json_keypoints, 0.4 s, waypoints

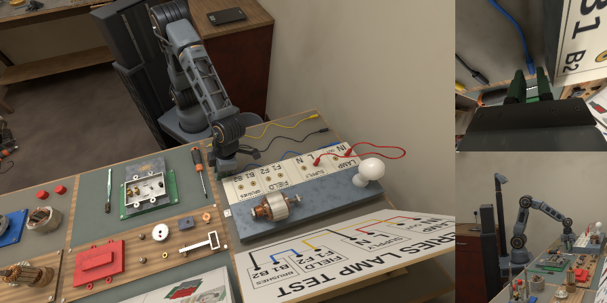R 402 -180 34, -5 -25 -97, 83 -54 9, 22. Base. Camera 677 -396 643, -42 40 -82, 76 65 -8
{"arm": {"points": [408.9, -150.0, 150.1, 385.1, -168.7, 32.1, 419.7, -191.3, 36.0]}, "base": [0.0, 0.0, 0.000]}

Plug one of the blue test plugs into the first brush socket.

{"arm": {"points": [408.8, -152.8, 130.3, 384.7, -171.4, 12.4, 419.4, -194.0, 16.2]}}
